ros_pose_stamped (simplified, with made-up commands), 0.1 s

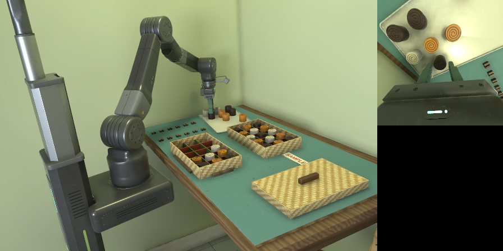R 610 244 63, 0 0 -100, -64 -77 0, 43. Base. Camera -274 -1042 554, 47 81 -34, 84 -53 -10
pose: {position: {x: 0.6100, y: 0.2436, z: 0.0625}, orientation: {x: 0.941, y: -0.340, z: -0.001, w: 0.000}}
gripper: {position: 0.0426}
base: {forward: 0.0000, left: 0.0000, turn_left: 0.000}

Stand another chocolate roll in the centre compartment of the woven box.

pose: {position: {x: 0.6102, y: 0.2434, z: 0.0535}, orientation: {x: 0.940, y: -0.340, z: -0.001, w: 0.001}}
gripper: {position: 0.0336}
base: {forward: 0.0000, left: -0.0001, turn_left: 0.000}
